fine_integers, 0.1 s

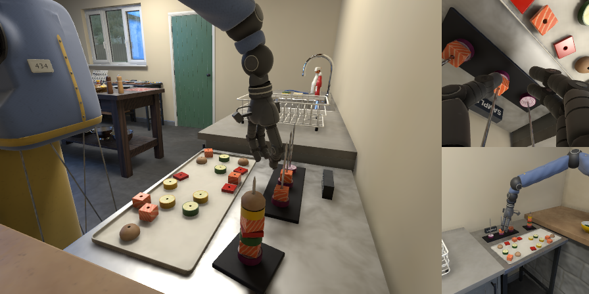R 894 -41 91, 16 10 -98, -56 83 0, 40, tips 0 -32 177, 15 31 178, -15 31 178. Camera 917 -664 340, -24 91 -34, 97 25 1
89353,-4106,9110,-8638,28327,754,4040,0,-3200,17652,1517,3065,17792,-1517,3115,17818

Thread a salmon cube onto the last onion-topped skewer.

85763,-4406,8635,-12892,27384,778,4077,0,-3175,17674,1517,3019,17782,-1517,3127,17811
